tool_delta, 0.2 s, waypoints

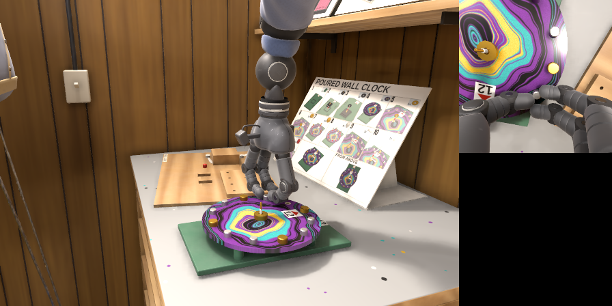R 84 293 703, -2 100 3, -48 -3 88, 0, tips 0 -13 158, 15 14 160, -15 3 156. Camera 337, 0 27 96, 100 0 0

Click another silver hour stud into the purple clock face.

R499500499500500500501t500499500i500502500m500501500
